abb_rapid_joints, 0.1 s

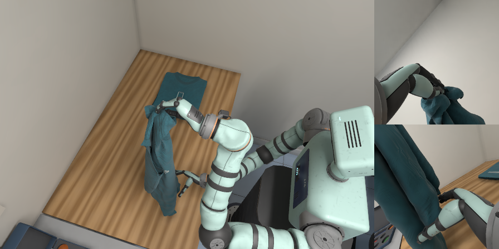R joints 27 -2 -43 90 -24 -63 152, 527 83 991, 64 70 -31, 74 -68 0, 81, tips 13 -10 103, 18 89 104, 3 90 105. L joints 91 32 -22 98 41 -101 73, 566 88 1521, 87 -4 -49, -49 2 -87, 0, tips 12 -33 105, 18 -41 105, 4 -43 106. Torso joints 328. Base. Camera 412 463 2061, 12 -54 -83, -96 -29 5
T_ROB_R: MoveAbsJ [26.6,-2.0,-42.7,90.5,-24.3,-63.3,151.8], vmax, fine, tool0;
T_ROB_R: g_MoveTo 80.6;
T_ROB_R: Set_thumb [12.6,-10.4,103.3];
T_ROB_R: Set_index [17.8,89.0,104.3];
T_ROB_R: Set_middle [3.4,89.6,105.3];
T_ROB_L: MoveAbsJ [91.2,32.4,-22.3,98.2,40.7,-100.8,72.5], vmax, fine, tool0;
T_ROB_L: g_MoveTo 0.0;
T_ROB_L: Set_thumb [12.1,-32.9,104.7];
T_ROB_L: Set_index [17.9,-41.2,105.2];
T_ROB_L: Set_middle [4.0,-42.8,106.3];
Set_torso [327.6];
Set_base [0.0,0.0,0.0];

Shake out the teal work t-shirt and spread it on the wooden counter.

T_ROB_R: MoveAbsJ [26.7,-1.9,-42.6,90.5,-24.1,-63.3,151.7], vmax, fine, tool0;
T_ROB_L: MoveAbsJ [91.2,32.5,-22.3,98.2,40.7,-100.9,72.5], vmax, fine, tool0;
T_ROB_L: Set_thumb [18.6,-69.6,82.0];
T_ROB_L: Set_index [14.9,-17.6,91.3];
T_ROB_L: Set_middle [4.2,-27.9,96.9];
Set_base [0.0,-0.2,0.0];
